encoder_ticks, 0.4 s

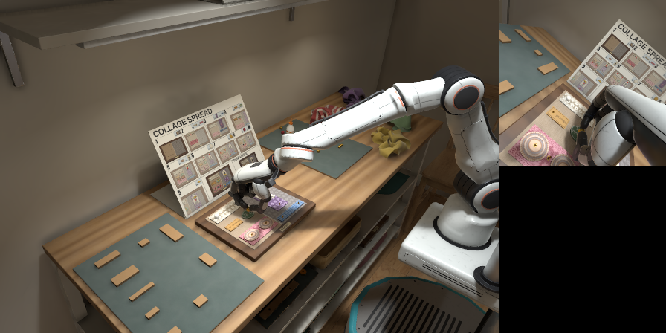R joints -46 25 93 -48 43 51, 586 447 50, 0 0 -100, 99 14 -1, 0, tips 24 52 155, 26 79 157, 10 64 89, -14 61 80, -31 60 72. Torso joints 379. Base. Camera 9 1129 790, 54 -64 -54, -75 -66 3
1528,2338,3102,1498,2542,2633,0,24,52,155,26,79,157,10,64,89,-14,61,80,-31,60,72,379,0,0,2048

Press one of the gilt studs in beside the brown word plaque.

1476,2445,2950,1477,2618,2644,1,26,61,150,28,71,153,10,64,89,-14,61,79,-31,60,72,379,0,0,2048
